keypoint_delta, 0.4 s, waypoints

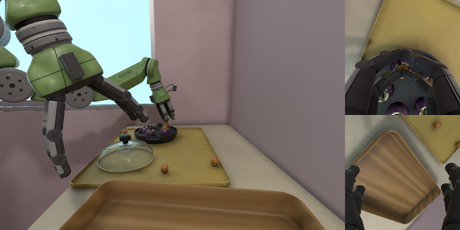R -119 94 294, 32 93 20, 68 -37 63, 126, tips 18 -74 147, 18 74 147, -18 74 147, -18 -74 147. L -20 184 847, 32 94 13, 37 0 -93, 0, tips 18 5 147, 18 -7 147, -18 -7 146, -18 7 146. Base. Camera 272, 0 20 98, 100 2 0

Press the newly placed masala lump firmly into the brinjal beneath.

R502500502499500498499501499 L500508500501501495498501503t500502498i500500498m500501499r500500499 B500500500
